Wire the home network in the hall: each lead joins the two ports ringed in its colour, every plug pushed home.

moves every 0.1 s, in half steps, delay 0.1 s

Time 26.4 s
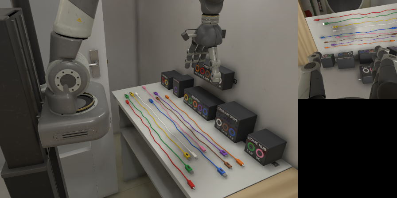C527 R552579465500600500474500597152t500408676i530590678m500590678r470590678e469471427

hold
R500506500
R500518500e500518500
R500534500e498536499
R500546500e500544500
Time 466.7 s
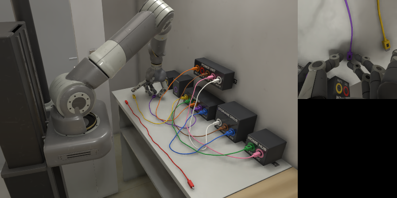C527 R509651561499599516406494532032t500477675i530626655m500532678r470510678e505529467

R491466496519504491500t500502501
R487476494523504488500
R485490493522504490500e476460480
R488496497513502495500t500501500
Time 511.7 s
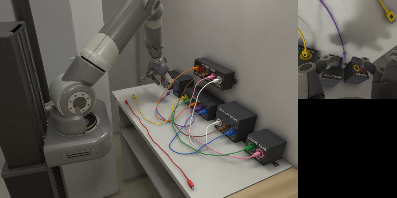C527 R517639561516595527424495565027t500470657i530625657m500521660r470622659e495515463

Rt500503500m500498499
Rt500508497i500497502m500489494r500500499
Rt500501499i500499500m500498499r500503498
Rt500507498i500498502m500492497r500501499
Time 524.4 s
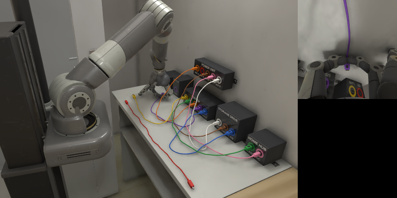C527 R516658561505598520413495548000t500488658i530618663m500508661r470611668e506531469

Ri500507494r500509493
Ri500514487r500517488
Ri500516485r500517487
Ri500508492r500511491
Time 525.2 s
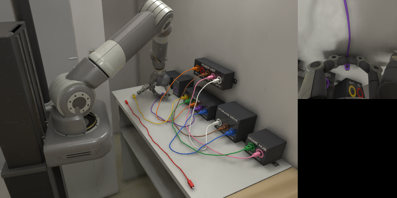C527 R516658561506598519413496548000t500488658i530626656m500508661r470627655e505531469

hold
hold
R499488497500504500500
R496474494500510500500
R496470494498520499500
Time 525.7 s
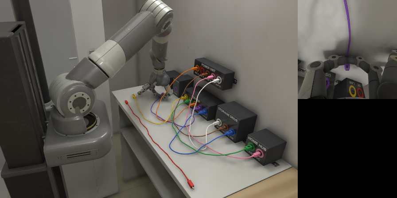C527 R516656561506598519414496550000t500488658i530624657m500508661r470627655e504528468

R496478494496532500500
R497484497493538501500
R500484496494540499500
R501484494496538500500
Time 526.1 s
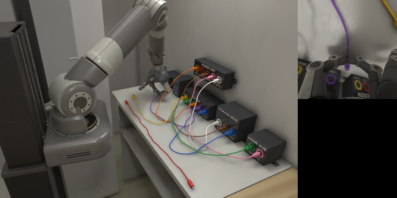C527 R515651560510599514429498570000t500488658i530624657m500508661r470627655e498524471

R501486492496538500500
R506488492495538502500
R509490495495536502500e495502506
R518494499497530501500
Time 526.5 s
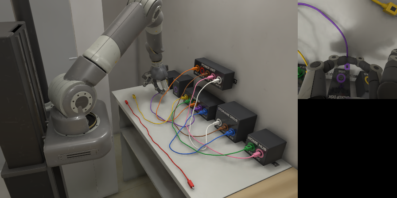C527 R516648558512599507453500588000t500488658i530624657m500508661r470627655e495523473

R521500503497520501500
R514502502
hold
hold
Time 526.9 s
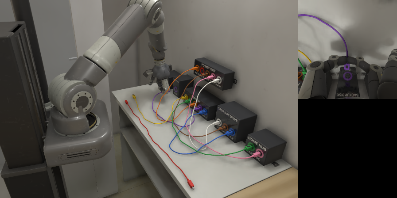C527 R520648558512599504464501593000t500488658i530624657m500507661r470627655e496525474

hold
R514500508493496497500
R528500515485494493500
R530502516487496494500
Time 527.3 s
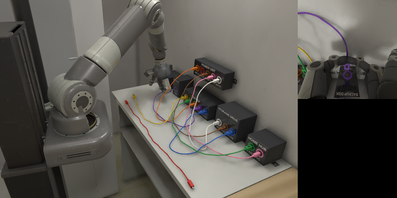C527 R523648560515599499462507592000t500488658i530624657m500507661r470627655e495528478

R524500511
R517498506499500497500
R511500505
R510500507500498500500
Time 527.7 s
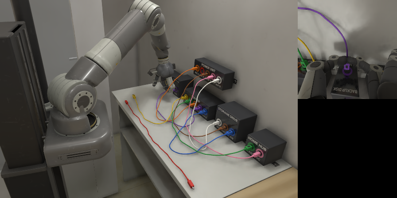C527 R527648561516599496461510592000t500488658i530624657m500507661r470627655e495531480

R510498507500496500500
R512498508501492498500
R514498508501490498500
hold
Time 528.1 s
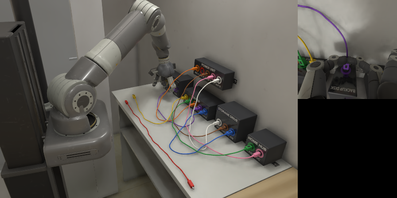C527 R527648563517599497457510589000t500488658i530624657m500508661r470627655e495533481

hold
hold
hold
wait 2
R502500496498498499500
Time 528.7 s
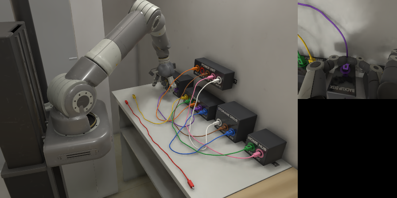C527 R527648563517599497456510589000t500488658i530624657m500508661r470627655e496533481

R493500492491498500500
R494504495481500503500
R499506497477500503500
R505504502484500502500
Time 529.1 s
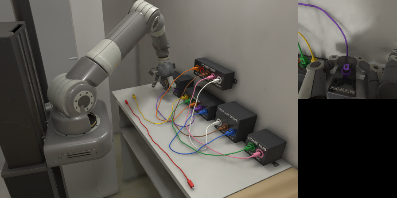C527 R527649561516598488456518588000t500488658i530624657m500507661r470627655e494537486

R510502502
R514498504500498500500
R515496507500496500500
R518494508501494498500
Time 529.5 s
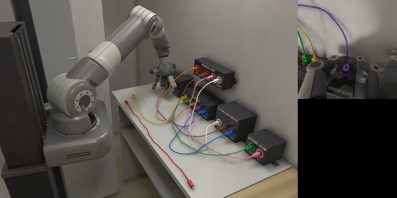C527 R527649562515597483454522586000t500488658i530624657m500507661r470627655e493540488

R520492509501490498500
R520492509
hold
R522496505
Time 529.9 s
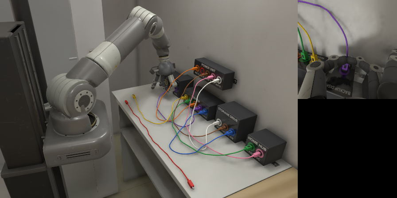C527 R528648563516597483450522584000t500488658i530624657m500507661r470627655e493540488

hold
R516494503
R504496500
R491498496501502498500
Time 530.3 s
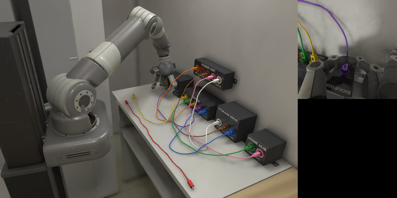C527 R528648563516597483450522584000t500488658i530624657m500507661r470627655e493539488

R477500487501506498500
R466502483502508501500
R471502482502506501500
R482502487500504500500
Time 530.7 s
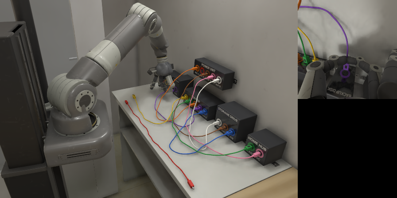C527 R523649560516597484454522586000t500488658i530624657m500507661r470627655e492535486

R488502492
hold
R499498497499500502500
hold
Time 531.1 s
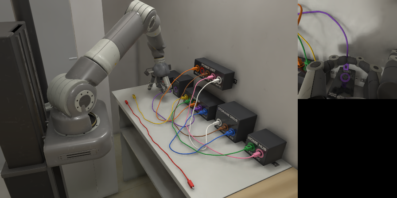C527 R521649558516597483455522587000t500488658i530624657m500507661r470627655e491534485

hold
hold
hold
hold
hold
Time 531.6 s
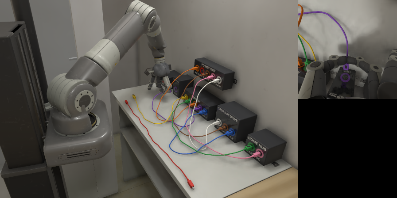C527 R521649558515597483455522587000t500488658i530624657m500507661r470627655e491534485

R511494505504500500500
R524490511508500501500
R526492512506500501500
R520498509
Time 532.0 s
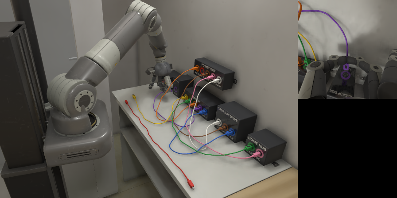C527 R524648560514598486455519587000t500488658i530624657m500507661r470627655e493534484

R515500507
R511500505
R511500505502498501500
R508500506502494501500
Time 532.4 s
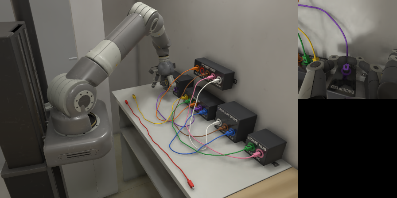C527 R527648561514598487455518587000t500488658i530624657m500507661r470627655e494536485

R512498508501492498500
R514498508501490498500
hold
R514496504
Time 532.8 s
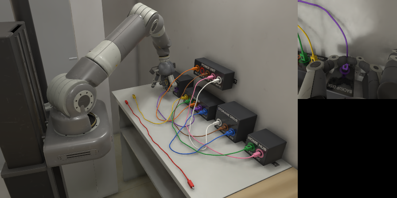C527 R527648563515598488450518585000t500488658i530624657m500507661r470627655e494537485

hold
hold
R514496502
R518496504
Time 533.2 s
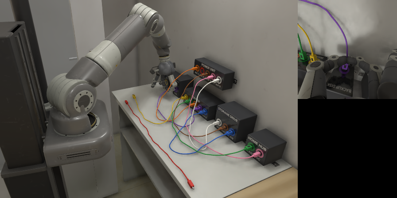C527 R527648563515598488450518585000t500488658i530624657m500507661r470627655e494537485

hold
R520496505
R522496505
R524496506
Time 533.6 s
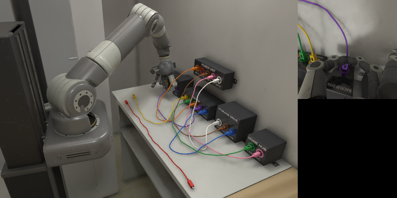C527 R528648563514598488450518585000t500488658i530624657m500507661r470627655e494537485

hold
hold
hold
hold
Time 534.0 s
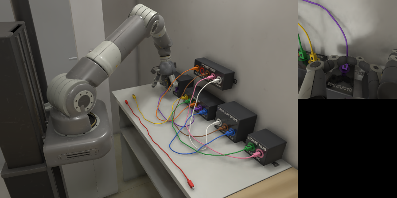C527 R529648563515598488450518585000t500488658i530624657m500507661r470627655e494538485

R520496505
R522496505
hold
hold
R511494500t500493500m500509499r500498502
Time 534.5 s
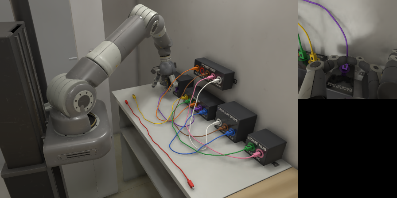C527 R529648563514598488450518585000t500488658i530624657m500507661r470627655e494538486

R500494496t500489500m500514499
R497496497t500488500m500516499
Rt500493500m500509500
R498500499t500499500m500501501
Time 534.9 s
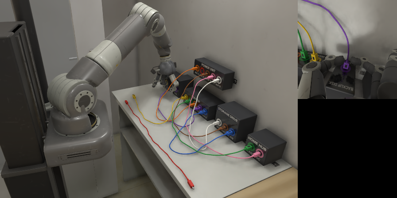C527 R529647562515598489450518585020t500478658i530624657m500521659r470625657e494536485

hold
hold
Rm500498500
R498488499m500499500
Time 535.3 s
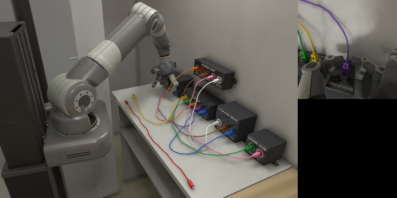C527 R528647562515598489450518585017t500479658i530624657m500519660r470625657e494536485

R493470497
R474456495500492500500e492466479
R448452490502480501500
R431460487506462501500
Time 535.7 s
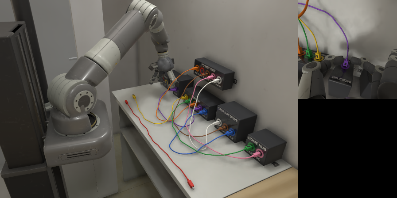C527 R522639561516598490443517581016t500479658i530624657m500519660r470625657e492528481

R424478488510444502500
R427492487511432505500
R432502489512428508500
R438506492511428509500
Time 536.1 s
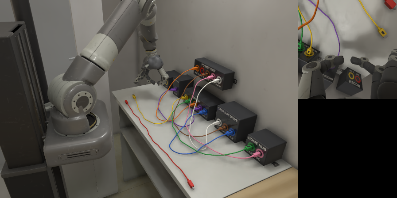C527 R506636559514599507411510545016t500479658i530624657m500519660r470625657e491517470

R442510493509430509500
R442516493508430510500
R437520494507428514500e552526473
R438524496505434513500
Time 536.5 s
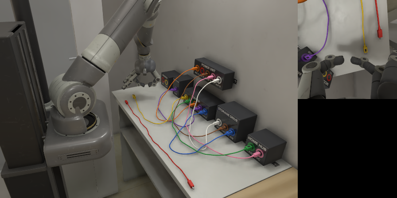C527 R492639558500599517400501492016t500479658i530624657m500519660r470625657e499518463

R439528499504444511500
R445526499503462508500
R463518499500484504500
R478510499
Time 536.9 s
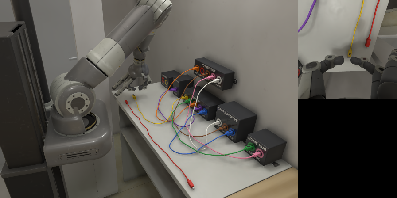C527 R480645558489598517407497463016t500479658i530624657m500519660r470625657e503524464

R487506499499500502500
R494504499
hold
hold
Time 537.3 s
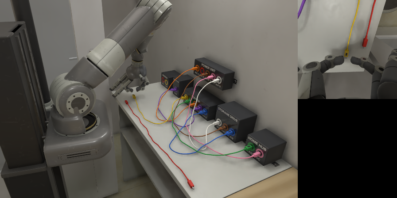C527 R479646558489598517407496462016t500479658i530624657m500519660r470625657e503524465

hold
R500518496500506500500
R502538490500510500500
R500546489500508500500
R501544487500506500500
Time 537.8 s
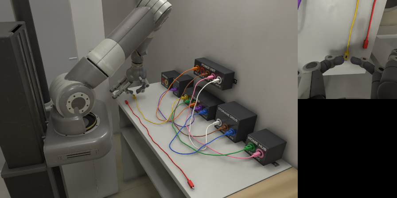C527 R479651556490598517406496467016t500479658i530624657m500519660r470625657e503526466

R500534491
R501520498
R500508500
hold
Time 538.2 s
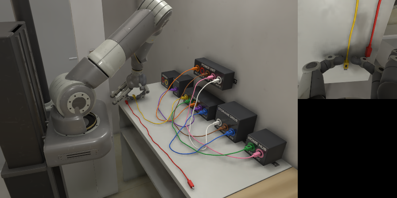C527 R479657555490598517405496469016t500479658i530624657m500519660r470625657e504528468

hold
R500502500
R500504500
hold
Rt500499501
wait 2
Rt500504501m500495500
hold
Rm500495500
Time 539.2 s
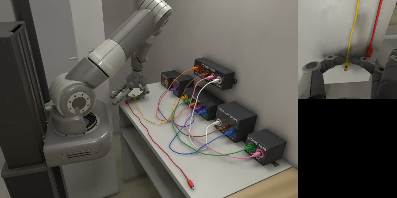C527 R479658555490598518405496469012t500481657i530624657m500517660r470625657e504528468

Rt500503501m500495500
Rt500503501m500495500
Rt500503500m500495500
Rt500504500i500500499m500495500
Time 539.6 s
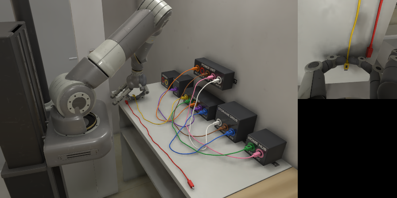C527 R479658555490598518405496469003t500485658i530624657m500511660r470625657e504528468

Rt500504500
Rt500502499i500500499m500495497
Rt500502499i500501499m500494497r500498502
Ri500502498r500497502
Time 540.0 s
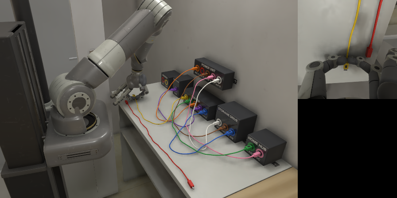C527 R479658555490598517405496469000t500486658i530619662m500509660r470625657e504528468

Ri500502498r500497502
hold
Ri500507494r500505496
Ri500507494
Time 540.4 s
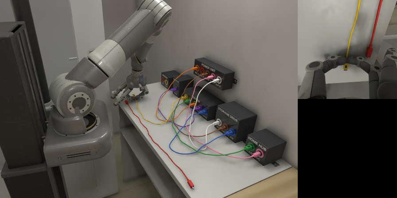C527 R479658555490598517405496469000t500486657i530617663m500509660r470621660e504528468

hold
Ri500504496
Ri500503497
hold
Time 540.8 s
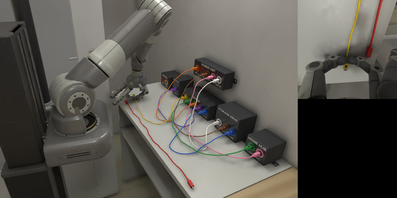C527 R479658555490598517405496469000t500486657i530624657m500508660r470626656e504528468

hold
hold
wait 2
R504484500
R511464505
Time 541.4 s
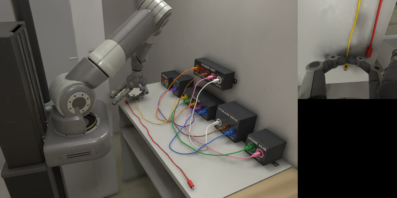C527 R479656555490598517405496469000t500486658i530626656m500508660r470626656e504527467

R524452515502504501500
R534452526502510501500
R536466532500528500500
R531480534501546498500
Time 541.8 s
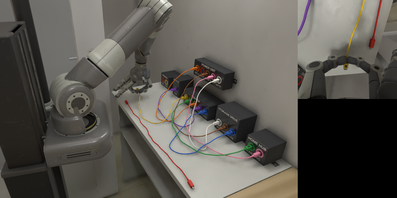C527 R486647560492598519402496479000t500486658i530626656m500508660r470626656e503525465

R525490533503552497500
R520492533503554497500
R516496532503554497500
R514496533503554497500
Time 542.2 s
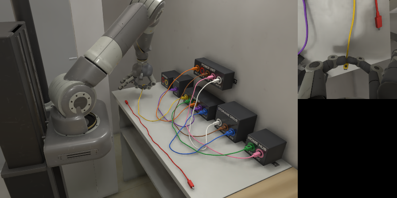C527 R491645568502597522402497520000t500486658i530626656m500508660r470626656e495522471

R512498532502554496500e465500533
R510500531502552496500e465504535
R513502530502552496500
R514500533502554496500
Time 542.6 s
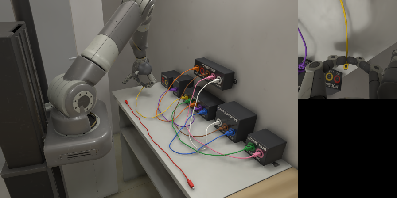C527 R494645575513597521419498558000t500486658i530626656m500508660r470626656e487523479

R518502532502554496500
R524506530501552498500
R534508526499546497500
R542510523499538497500
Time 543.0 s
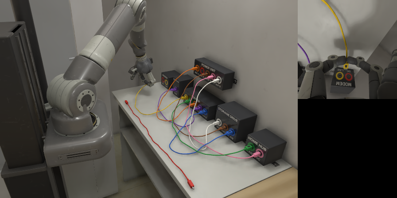C527 R500646581521597513448500585000t500486658i530626656m500508660r470626656e481528488

R538508517501522498500
R529506509
R517504501501500498500
R509502500
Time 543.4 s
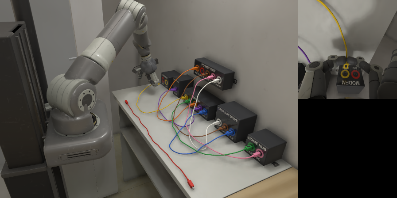C527 R506648584523597511457500590000t500486658i530626656m500508660r470626656e482532491

hold
hold
hold
R516500507504496502500
R532500512505494502500
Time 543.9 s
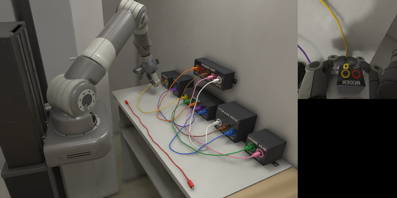C527 R507648584523596512456500590000t500486658i530626656m500508660r470626656e483533490

R534500511504496502500
R524500511
R514500508
R511500505502500501500
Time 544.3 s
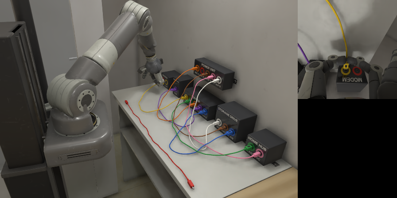C527 R513648587522596515454497589000t500486658i530626656m500508660r470626656e486536490

R509500504
R509498504
R508498506
R509500504
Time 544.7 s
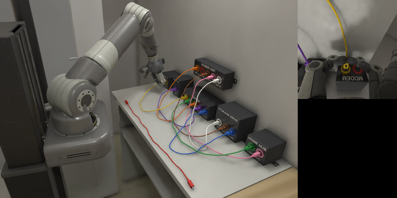C527 R515648588522596515454496589000t500486658i530626656m500508660r470626656e487537491

R508500501
hold
hold
hold
